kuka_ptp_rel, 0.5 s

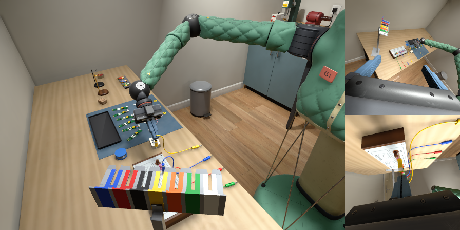R joints 99 47 -115 94 -25 47 -91, 817 -141 929, -7 82 -57, -98 -15 -9, 1. L joints 49 70 11 132 -73 88 33, 490 374 1368, 63 -56 -54, -54 -81 22, 110. Torso joints 614. Camera 905 469 1453, -21 -79 -58, -95 30 -6

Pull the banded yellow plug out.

R: PTP_REL {A1 7.45, A2 -4.84, A3 -7.61, A4 -2.84, A5 -12.19, A6 5.40, A7 0.53}
R: GRIP(0.0)
L: PTP_REL {A1 0.62, A2 0.20, A3 -0.51, A4 -0.15, A5 0.15, A6 -0.08, A7 0.07}
SET_torso({t1 -2.1})
